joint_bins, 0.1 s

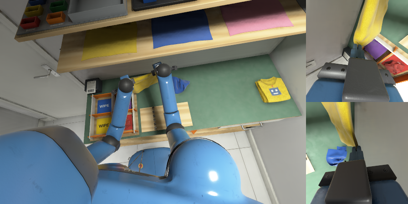R joints -4 21 102 7 -85 -100, 661 -151 265, 59 16 -79, 76 21 61, 2. L joints -28 20 103 -25 -93 -55, 606 47 266, 59 17 -79, -76 -21 -62, 2. Torso joints 744. Base. Camera 111 -157 1044, 39 6 -92, -10 -99 -11

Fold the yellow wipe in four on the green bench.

129 128 128 129 128 127 3 127 129 127 127 128 129 0 128 128 125 128
